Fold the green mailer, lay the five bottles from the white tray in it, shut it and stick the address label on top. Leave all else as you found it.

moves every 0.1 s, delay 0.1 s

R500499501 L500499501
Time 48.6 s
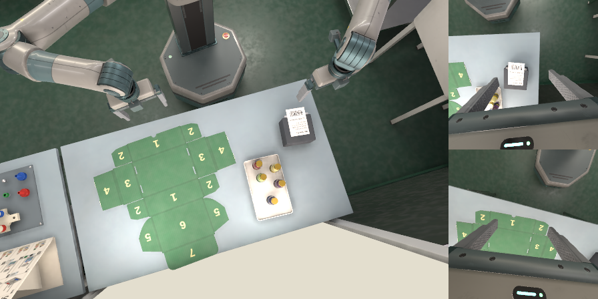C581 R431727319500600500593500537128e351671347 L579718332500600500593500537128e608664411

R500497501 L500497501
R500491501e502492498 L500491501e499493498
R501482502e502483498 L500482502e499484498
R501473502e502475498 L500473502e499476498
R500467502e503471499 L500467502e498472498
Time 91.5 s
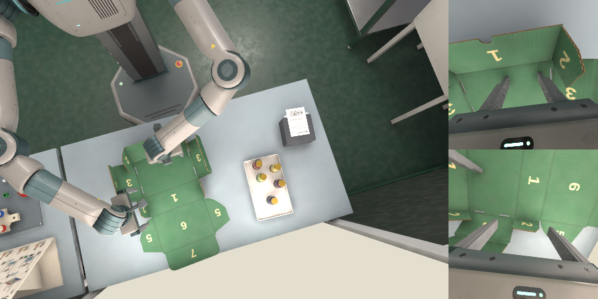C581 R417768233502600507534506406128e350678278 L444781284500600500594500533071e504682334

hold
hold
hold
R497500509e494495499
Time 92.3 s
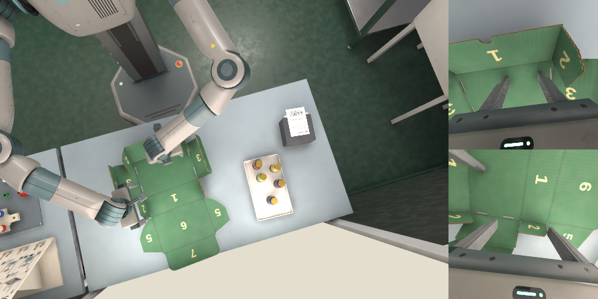C581 R415767239501600507534506406128e344674277 L444781284500600500594500533071e504682334

R491479526505500502500
R490482528506500502500
R489485530506500502500
R489489532507500503500
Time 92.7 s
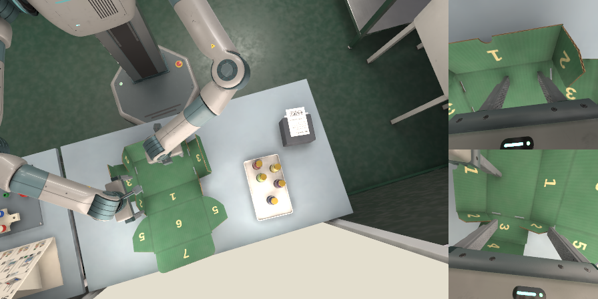C581 R412760247500599511533510406128e338669276 L444781284500600500595500532071e504682334

R489493533507500503500
R491498534507500503500
R492503534507499502500
R493509533
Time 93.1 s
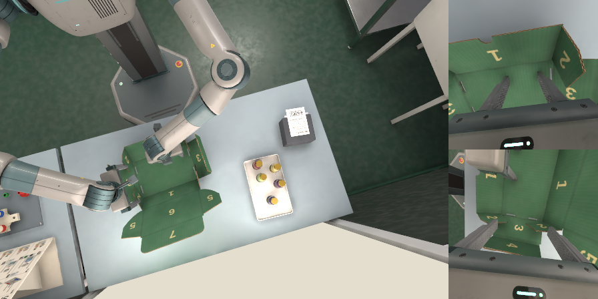C581 R409757258498599515533515407128e334666276 L444781284500600500595500532071e504682334

R493513531
R492514524505500502500
R492513517506500502500e500507499
R494515511501500501500
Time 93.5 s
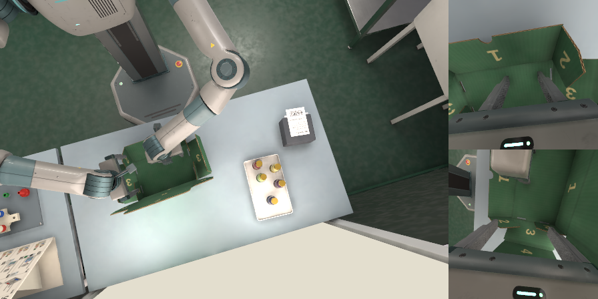C581 R407759266498598518533517407127e330667276 L444781284500600499595500532071e504682334

R495517507495500499500
R498516501
R501513496501500500489
R504512490505501502500
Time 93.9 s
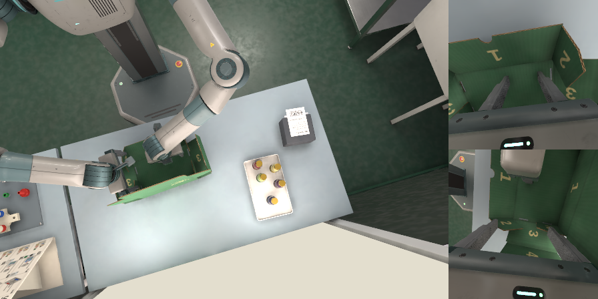C581 R406761268500599512534511407126e328666276 L444781284500600499595500532071e504682334

R506513488505500502470
R507515487
R507517488498500499480
R506520485490501496500
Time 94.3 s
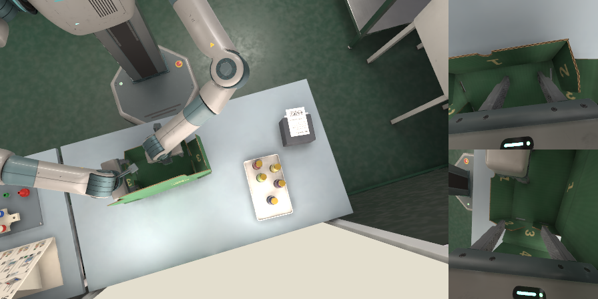C581 R408761263498599515533514407073e333668276 L444781284500600499595500532071e504682334

R505520488484501494469
R503520491486500495500
R501515499493500497500
R500514500
